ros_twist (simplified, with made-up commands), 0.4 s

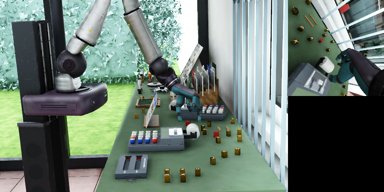R 508 58 106, 8 -40 -91, 98 21 0, 37, tips 15 11 124, 15 83 126, 7 43 74, -10 41 65, -22 39 58. Base. Camera 708 -1361 501, -25 95 -21, 97 25 -5

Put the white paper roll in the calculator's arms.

twist: {linear: {x: -0.138, y: -0.017, z: 0.208}, angular: {x: 0.00, y: 0.00, z: 0.00}}
gripper: {position: 0.037}
thumb: {thumb_x: 0.000, thumb_y: 0.000, thumb_z: 0.000}
index: {index_x: 0.000, index_y: 0.000, index_z: 0.000}
middle: {middle_x: 0.000, middle_y: 0.000, middle_z: 0.000}
ring: {ring_x: 0.000, ring_y: -0.003, ring_z: 0.000}
little: {little_x: 0.003, little_y: -0.002, little_z: 0.004}
cmd_vel: {linear: {x: 0.000, y: 0.000}, angular: {z: 0.000}}
